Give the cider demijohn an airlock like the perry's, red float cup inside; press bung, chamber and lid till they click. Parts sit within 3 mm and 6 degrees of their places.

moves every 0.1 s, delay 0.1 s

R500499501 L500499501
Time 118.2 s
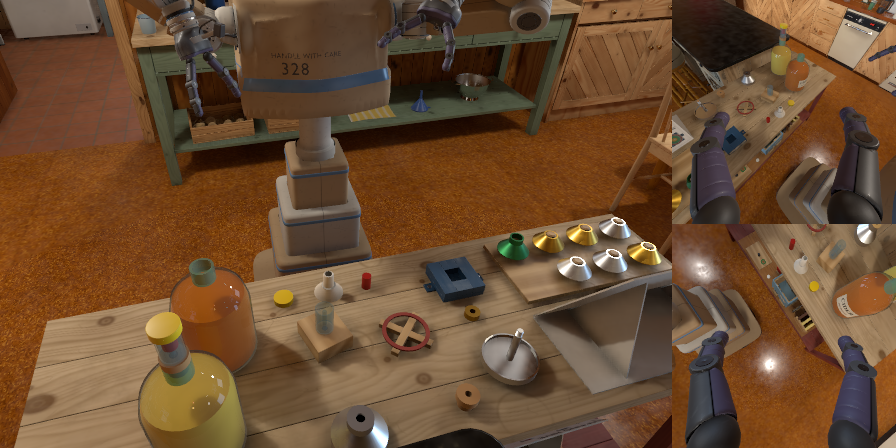C539 R436607486535590474464488408126t500426646i500574647e364543536 L541583491449550430415486552126t500575646i500426647e620575551

R500496501e502494502 L500496501
R500489501e504484506 L500489502e498494495
R500480502e505475509 L499480502e496488492
R500475502e506471509 L499475502e496483492
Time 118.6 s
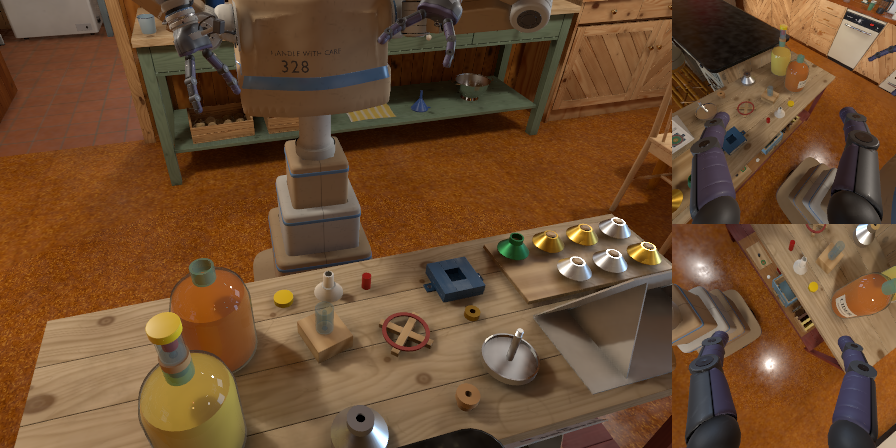C539 R436604486535590474464488408126t500426646i500574647e365540538 L541580492449550430416486552126t500575646i500426647e620574551

R499474501e505471508 L500474501e496481493
R499477501e504473505 L500477501e497482495
R500483501e503475501 L499484501e499486497
Re503483500 L500492501
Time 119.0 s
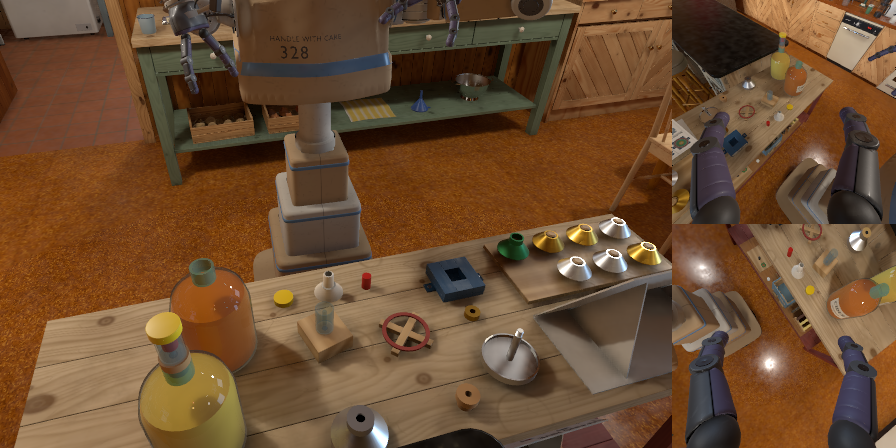C539 R436594486535590474464488408126t500426646i500574647e367528541 L541570492449550430416486552126t500575646i500426647e618566548

hold
hold
hold
hold
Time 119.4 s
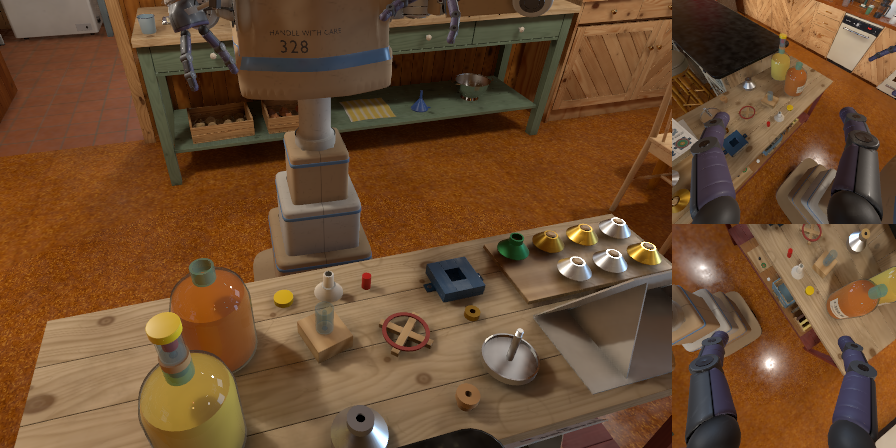C539 R436593486535590474464488408126t500426646i500574647e368524542 L541570491449550430415486552126t500575646i500426647e618564548

hold
B502500494
B506500482
B510500470
B514500458
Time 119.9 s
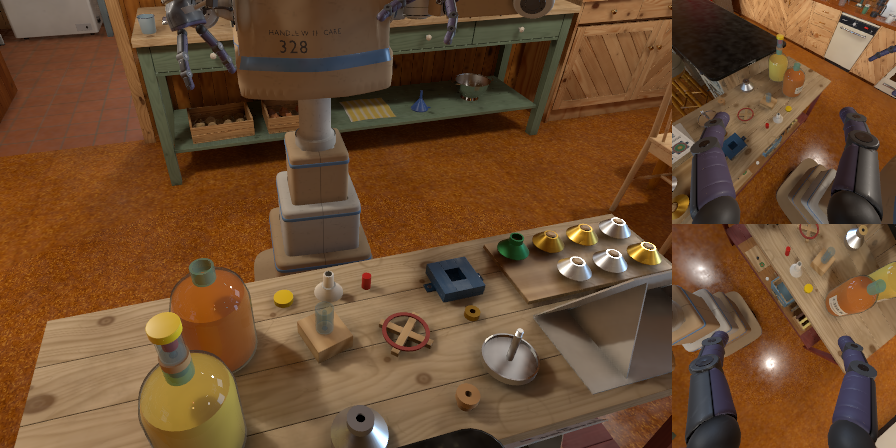C539 R434593487534590473461488409126t500426646i500574647e367524543 L539569488447550432417486555126t500575646i500426647e618564544

B517500448
B520499438
L499498502 B522499431
B524499425
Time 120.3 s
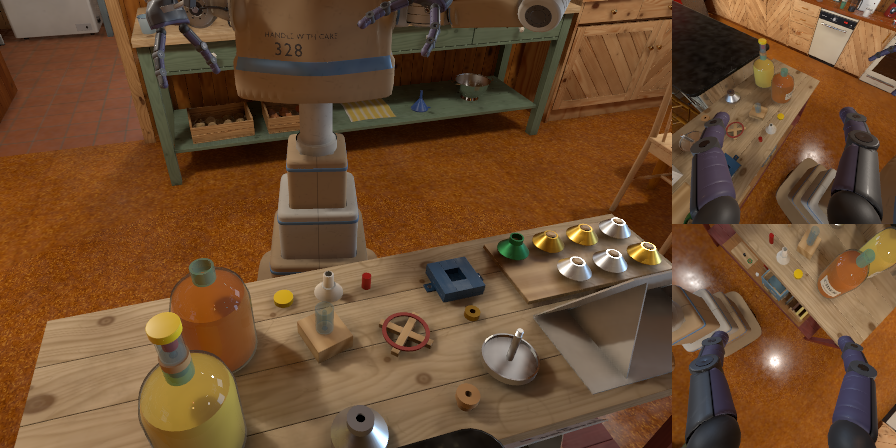C539 R422593488529590468446488417126t500426646i500574647e365524554 L525570473436550441427486567126t500575646i500426647e613564517

B525499423
B526499422
B525499425
B524499427
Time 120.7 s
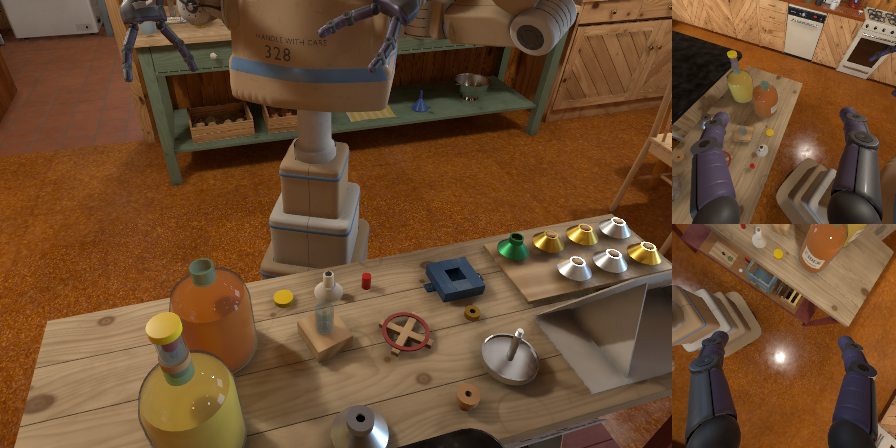C539 R405593494521590462429488431126t500426646i500574647e365524571 L502570455424550457445486582126t500575646i500426647e598564480

B522499434
B520500440
B516500449
B513500460
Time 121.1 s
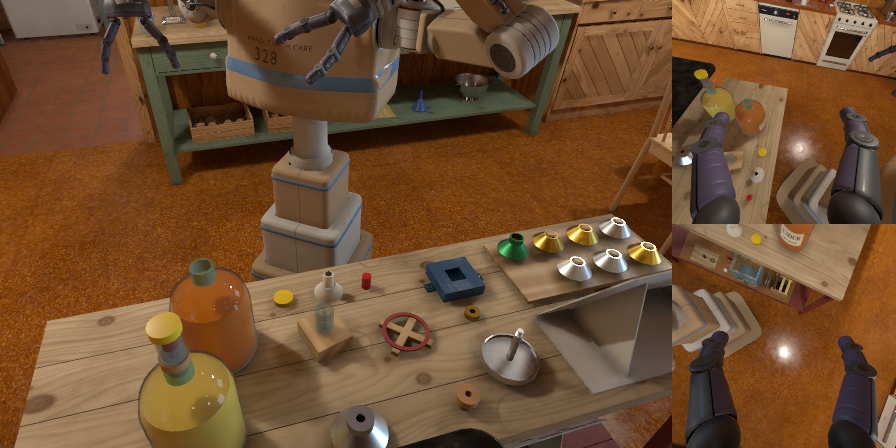C539 R392593502514590459417488446126t500426646i500574647e368524586 L481569445418550473461486591126t500575646i500426647e578564449

B509500473
B505500485
hold
hold
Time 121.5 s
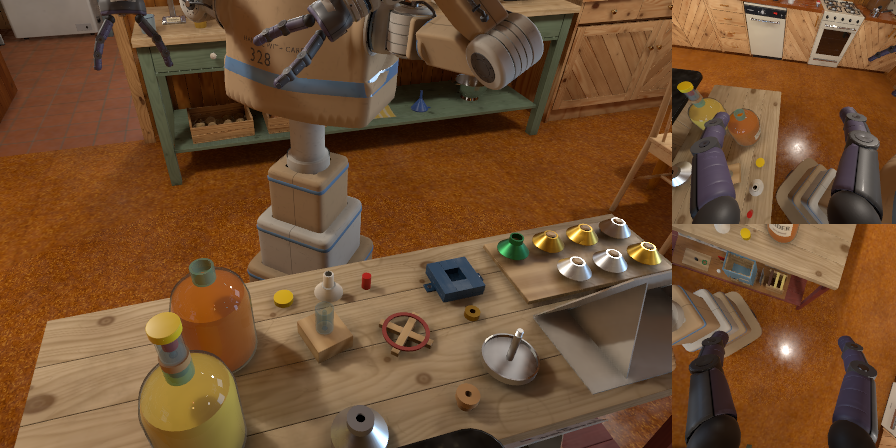C539 R388593506511590458413488452126t500426646i500574647e370524592 L472569443416550479468486594126t500575646i500426647e568564437

hold
hold
hold
hold
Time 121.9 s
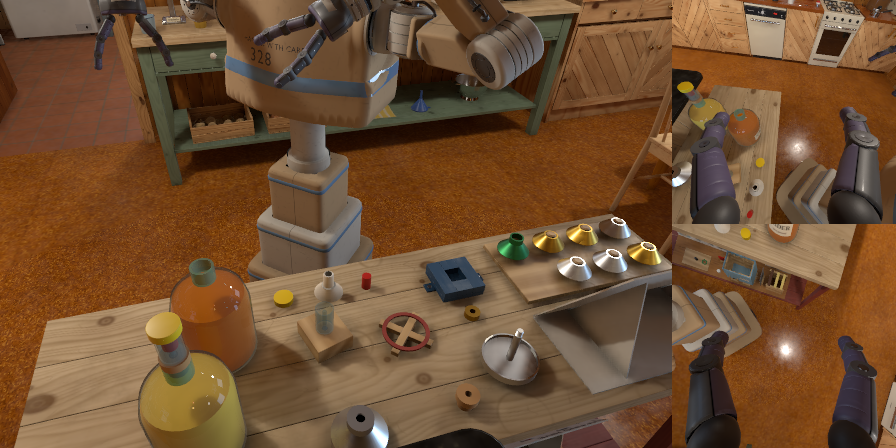C539 R388593506511590458413488452126t500426646i500574647e370524592 L473569443416550478468486594126t500575646i500426647e568564437

hold
L507507493500499500500t500495500i500506500e514506506
L514516483500497499500t500488500i500512500e530509513
L520522472501494498500t500488500i500512500e537509518
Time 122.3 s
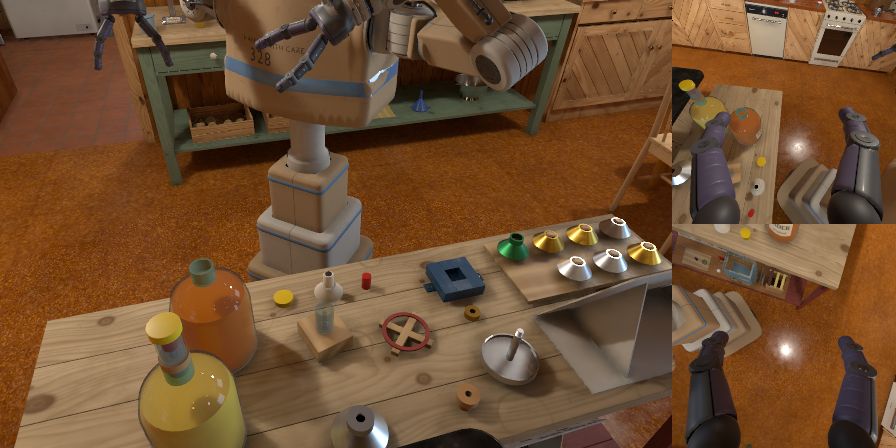C539 R388593506511590458413488452126t500426646i500574647e370524592 L474572440417550477466486593125t500572646i500430647e570565438

L522526464502492498500t500490500i500511500e532512518
L521529459502490498500t500493500i500511500e522515514
L518531459502489497500t500495500i500511500e514513509
L517532460502488497500t500495500i500511500e508513506
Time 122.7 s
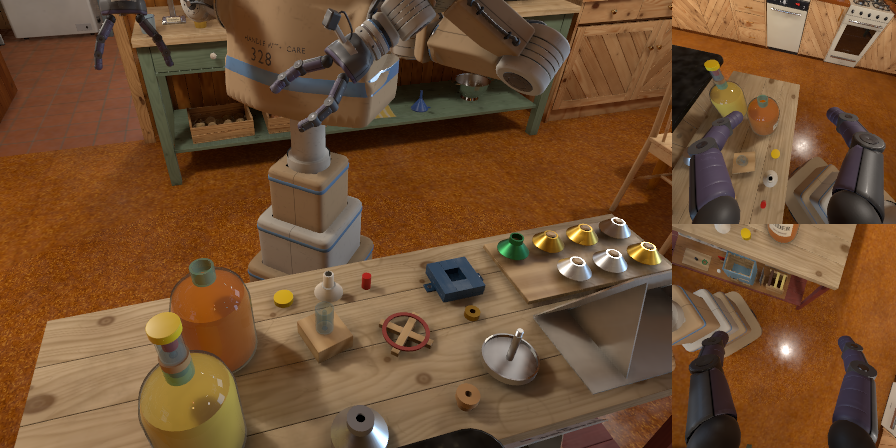C539 R389593506511590458413488452126t500426646i500574647e370524592 L482584424421554469455485588097t500558646i500445647e583570445

L517533461502487497500t500494500i500511500
L517534461502487496500t500493500i500504500
L517534462502487496500t500492500i500504500
L518535464502486496500t500492500i500503500
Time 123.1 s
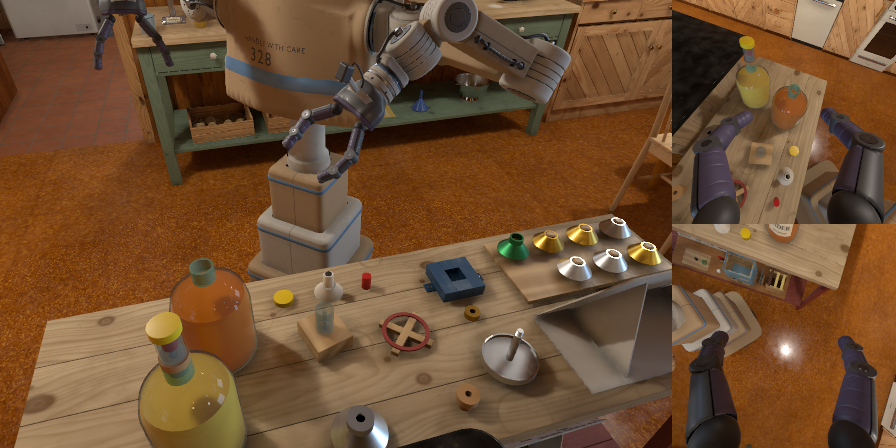C539 R388593506511590458413488452126t500426646i500574647e370524592 L490599406431559458439484578079t500551646i500455647e586576447

L519535466502486496500t500499500i500508500
L521536467502486496500t500487499i500527495
L523537468502486496500t500499500i500500499
L524536471502486497500t500501500i500496500
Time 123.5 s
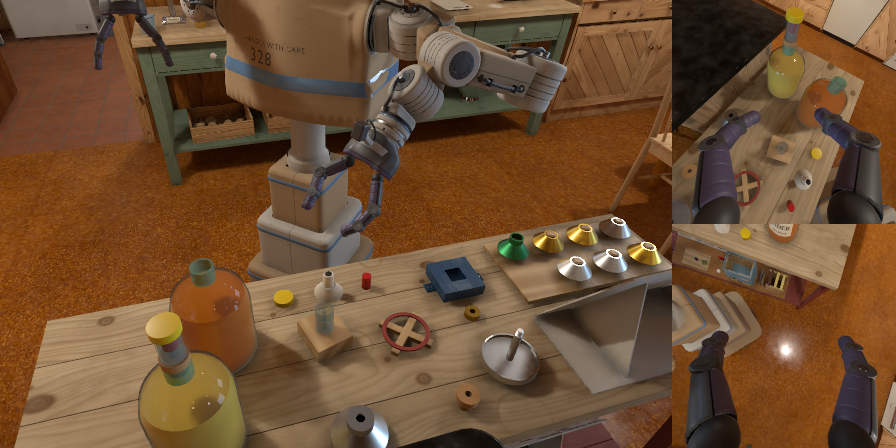C539 R388593506511590458413488452126t500426646i500574647e370524592 L499615391444564448424486564054t500541646i500470645e586580447

L527538473502485496500t500503500i500486502
L530538476502485496500
L531537479502486496500
L534536482502486496500
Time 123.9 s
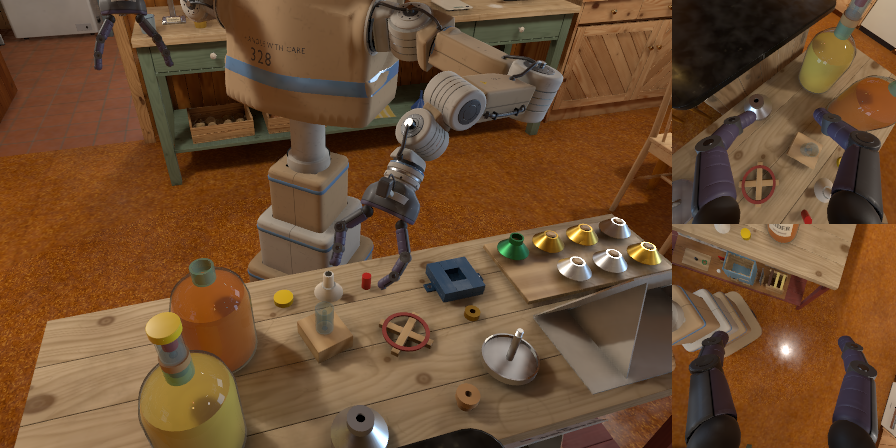C539 R389593506511590458413488452126t500426646i500574647e370524592 L511633379460570440412488546068t500543646i500458647e586585448

L536536486502486496500
L537536489502486497500
L539536491502487497500
L539535493502488496500
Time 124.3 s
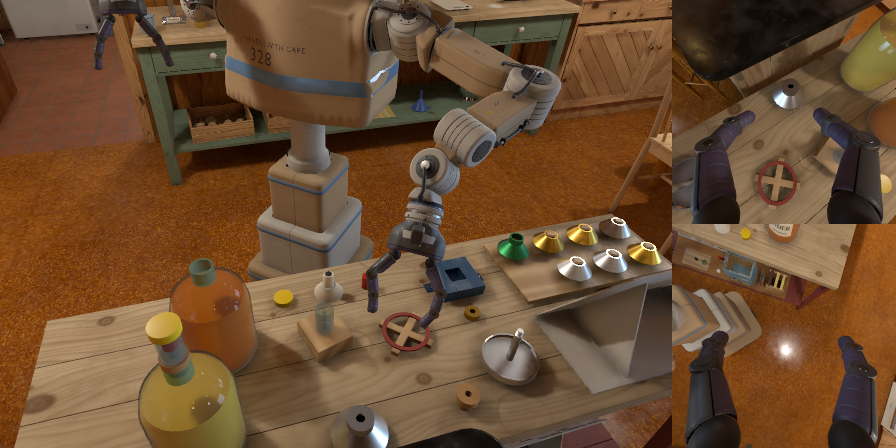C539 R389593506511590458413488452126t500426646i500574647e370524592 L527649372476574437404492527068t500543646i500458647e587589449

L540536494502488496500
L539536495501488497500
L540536496501489497500
L537536497501490497500
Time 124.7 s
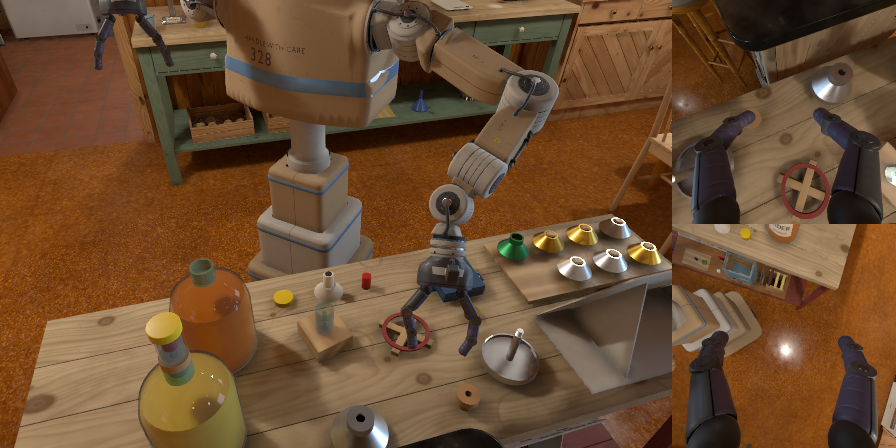C539 R389593506511590458413488452126t500426646i500574647e370524592 L545666368491576436401496509068t500543646i500458647e588592451

L534536497502491497500
L524531496501493498500
L514524496500496499500
L505511499
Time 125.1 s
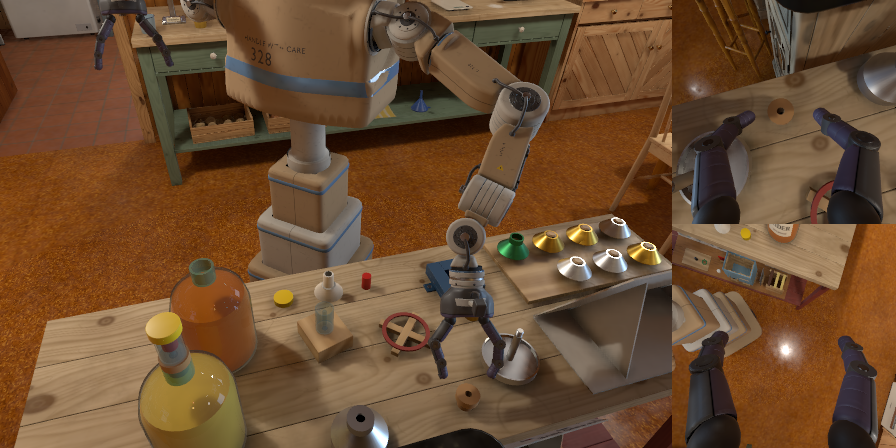C539 R389593506511590458413488452126t500426646i500574647e370524592 L558681366501578437400500498068t500543646i500458647e586598451

L501502501
hold
hold
hold
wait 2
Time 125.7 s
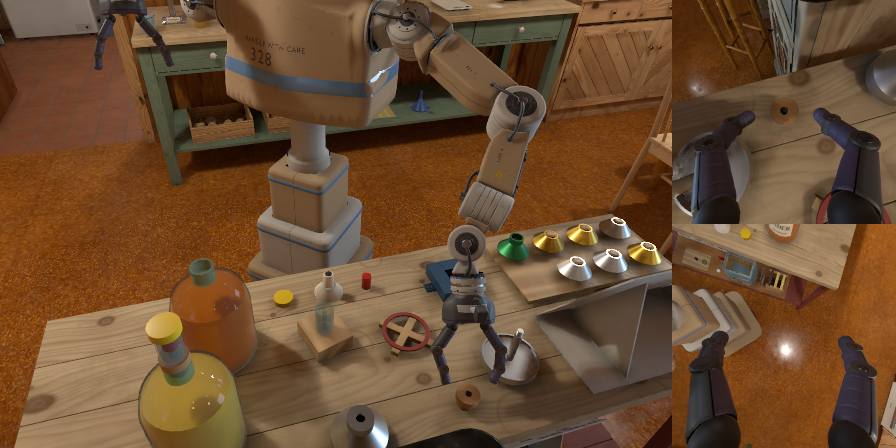C539 R389593506511590458413488452126t500426646i500574647e370524592 L559683366502578437400500497068t500543646i500458647e585600451

L499497502
hold
L499497501
hold
hold
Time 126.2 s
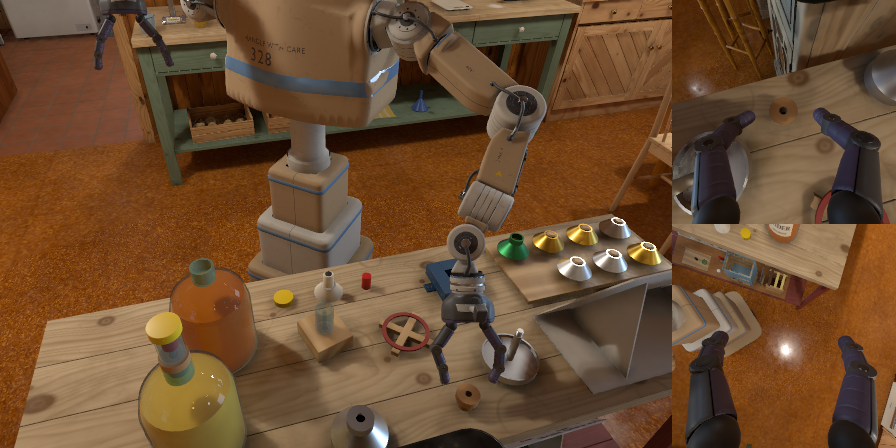C539 R389593506511590458413488452126t500426646i500574647e370524592 L558682366501578437400500497068t500543646i500458647e585599451

L500505499t500495500i500505500
L500512496
L500516495t500495500
L500515495t500495500i500505500
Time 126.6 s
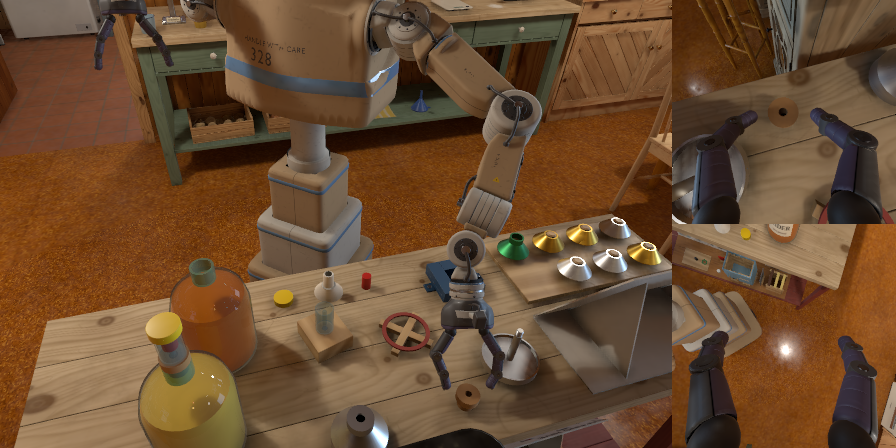C539 R389593506511590458413488452126t500426646i500574647e370524592 L558686364501578437400500497061t500539646i500461647e583601450

L500511497t500495500i500505500
L500505498t500495500i500505500
L500502500t500495500i500505500
Lt500495500i500506500
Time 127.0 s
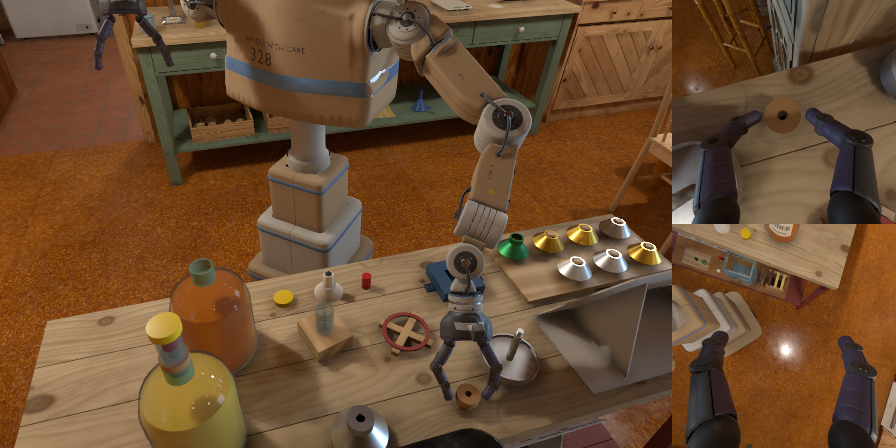C539 R389593506511590458413488452126t500426646i500574647e370524592 L559691363501578437400500497050t500533646i500466647e579605449

Lt500495500i500506500
Lt500495500i500506500
Lt500495500i500506500
L499496501t500495500i500506500
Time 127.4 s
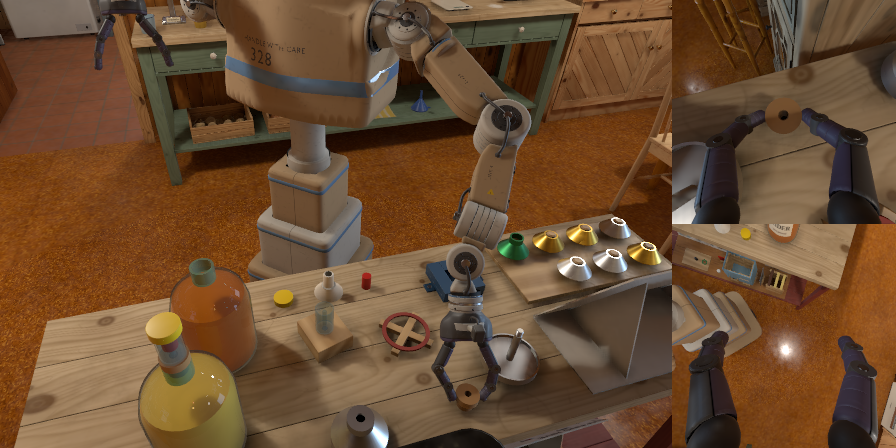C539 R389593506511590458413488452126t500426646i500574647e370524592 L559691363501578437400500497038t500527646i500473647e579605449

L493487502t500493498i500511497
L486477505500502500500t500478491i500532486
L474468508500504500500t500466482i500548471
L464464511500506500500t500463479i500552466
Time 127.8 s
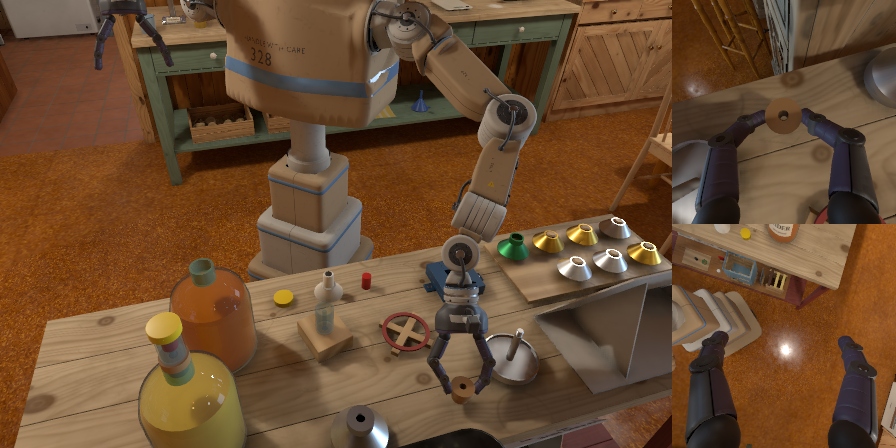C539 R389593506511590458413488452126t500426646i500574647e370524592 L555685364500578437400500499032t500524646i500475646e581603449

L458463513500507500500t500463480i500552466
L456465513501507500500
L454466513501508500500
L454467513500509500500e487491488
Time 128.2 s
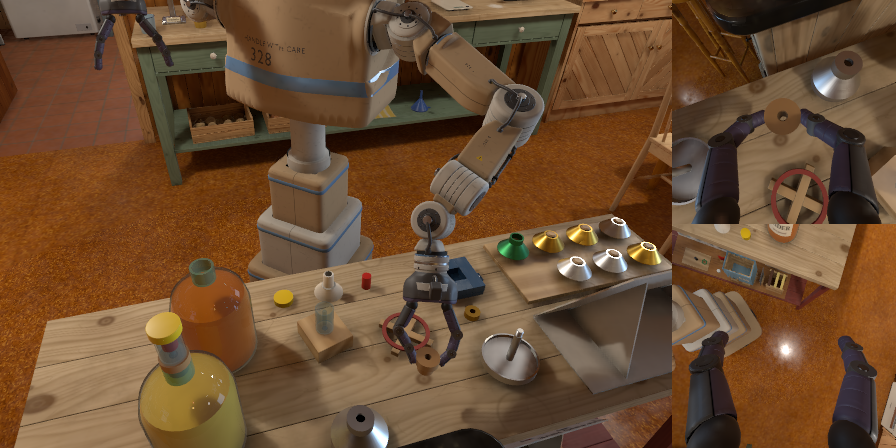C539 R389593506511590458413488452126t500426646i500574647e370524592 L537670369494578437400500509031t500523645i500475646e582597448

L454467514500509500500
L454468514500509500500
L453469513501509500500
L453469513501509500500
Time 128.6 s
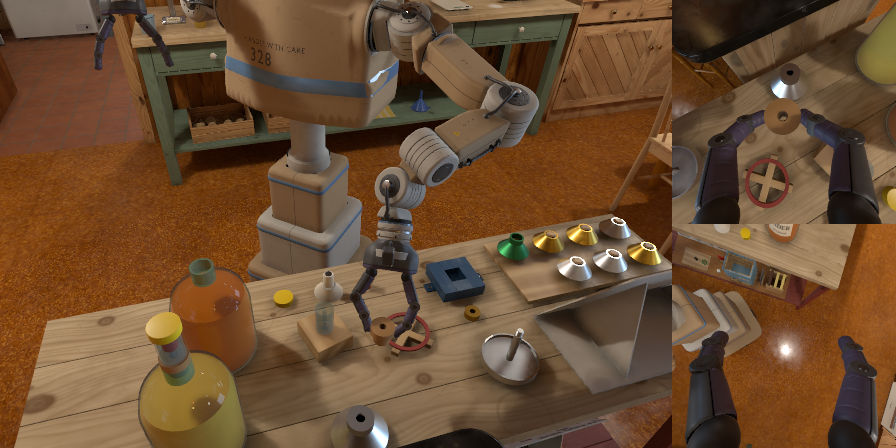C539 R389593506511590458413488452126t500426646i500574647e370524592 L517657375486577438403500522031t500523645i500475646e577594443

L453469513500509500500
L454469513500509500500
L452469513500509500500e467485484
L453470513500509500500e467476485
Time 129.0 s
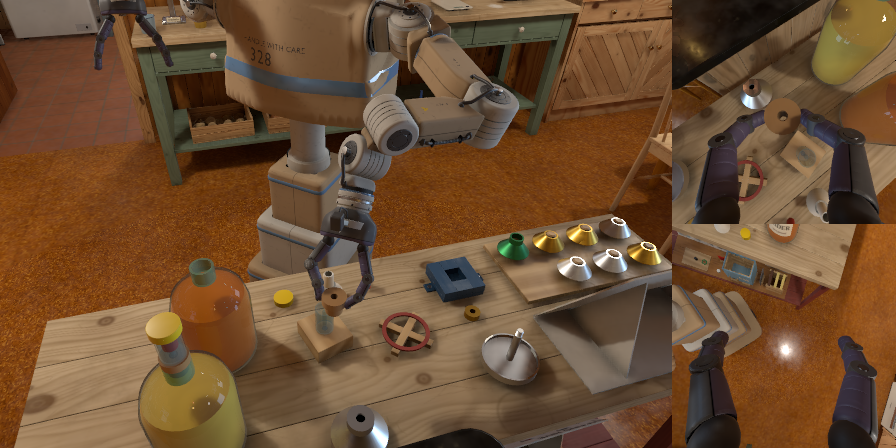C539 R388593506511590458413488452126t500426646i500574647e370524592 L496644380477578441406500535031t500523645i500475646e565592437

L453469513500509500500e466469487
L454470513501509499500e466467489
L453471513501509500500e464466493
L451473513500508500500e460469496
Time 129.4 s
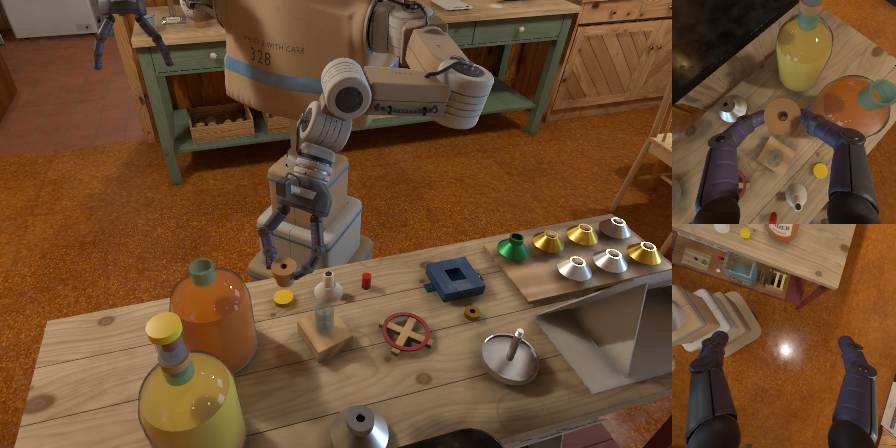C539 R388593506511590458413488452126t500426646i500574647e370524592 L476632385470578445412500548031t500523645i500475646e551580432

L451478512500508500500e460478500
L449483513500508500500e459487503
L450495513500507500500
L453507512500506501500
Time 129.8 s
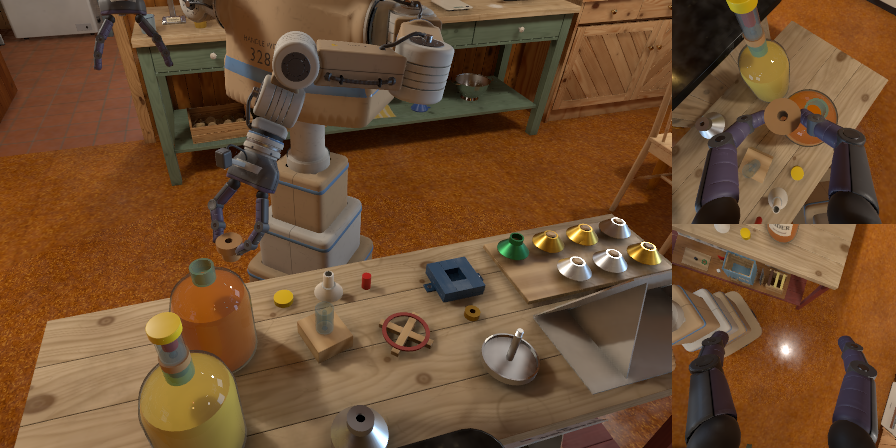C539 R388593506511590458413488452126t500426646i500574647e371524592 L454624391464578449418500558031t500523645i500475646e534569432

L469517509500504501500
L483519506500503501500
L495512503
L500504501
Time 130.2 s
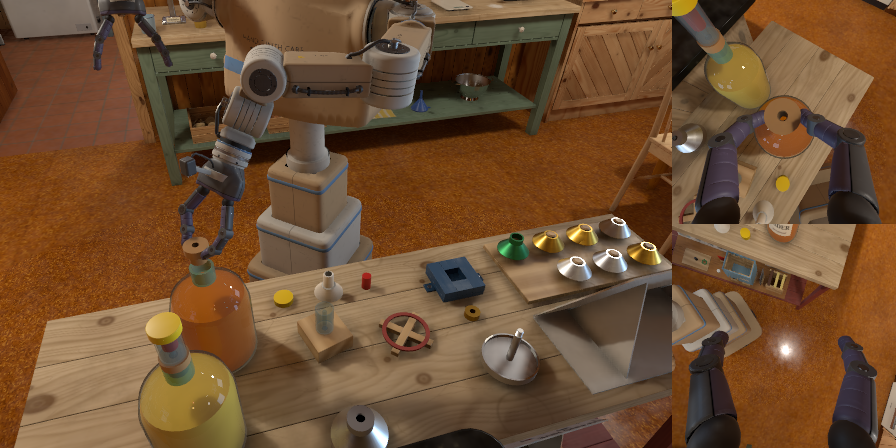C539 R388593506511590458413488452126t500426646i500574647e370524592 L441631394461578451421500562031t500523645i500475646e522572434

hold
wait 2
L502499501
L502500501
L502502500
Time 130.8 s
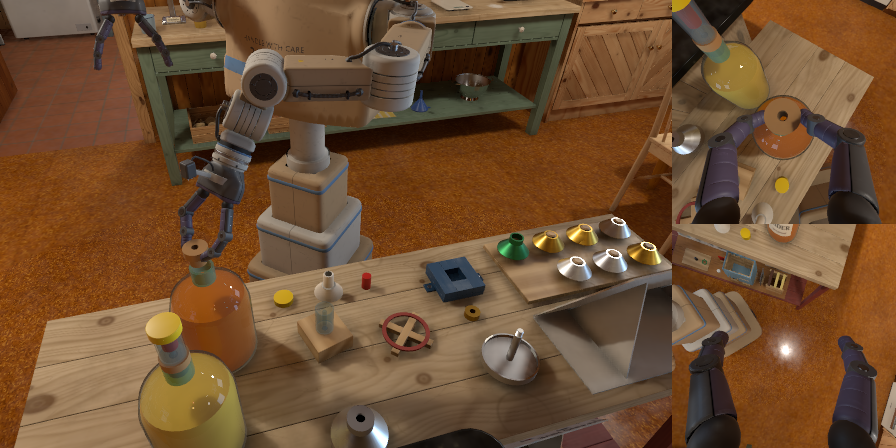C539 R388593506511590458413488452126t500426646i500574647e370524592 L441632394461578451422500562031t500523645i500475646e522573434

L502503499
hold
hold
hold
